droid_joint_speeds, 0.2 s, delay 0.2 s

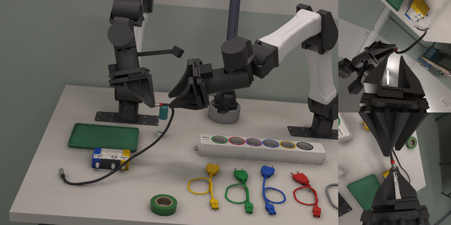R joints -4 -21 116 60 75 94, 336 -230 183, 42 24 -88, 91 -13 39, 10. L joints 46 26 83 5 45 8, 344 -178 198, -7 -95 -30, 90 7 -42, 30. Camera 1625 -232 762, -91 3 -42, 0 100 8

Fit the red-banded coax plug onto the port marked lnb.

[-0.01, 0.00, 0.00, 0.00, -0.03, 0.02, 1.00, 0.00, 0.01, -0.03, -0.02, 0.02, 0.02, 0.59]
